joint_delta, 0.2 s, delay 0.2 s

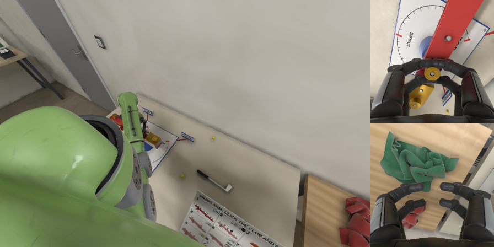R joints 72 -3 86 15 139 121 -41, 227 -644 195, 0 0 -100, -31 95 0, 28, tips 18 -22 130, 18 22 130, -18 22 130, -18 -22 130. L joints 48 -10 58 63 55 -142 -151, 358 508 162, -1 1 -100, 93 36 -1, 0, tips 19 5 131, 18 -5 131, -18 -4 131, -18 5 131. Torso joints 810. Base. Camera 96 37 849, 52 31 -79, 51 -86 0

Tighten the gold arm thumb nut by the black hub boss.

R500500500500500500500501t500500500i500501500m500500500r500500500 L500501503498502498505514t499511500i500489500m500488500r500511501 B500500500
